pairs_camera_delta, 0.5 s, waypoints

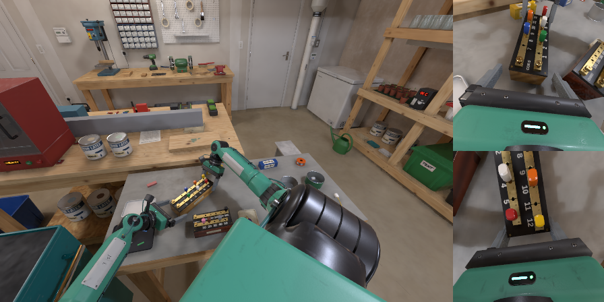R -99 175 923, -32 92 23, -76 -40 51, 75. L -230 261 791, 52 -2 85, 79 38 -47, 110. Camera 726, 0 -80 -61

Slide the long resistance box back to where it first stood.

R: position x=+59 y=+7 z=-10 rotation rx=-0.1 ry=+15.6 rz=+11.8 grip=-20 | L: position x=-19 y=-47 z=-70 rotation rx=+0.4 ry=+0.2 rz=+0.0
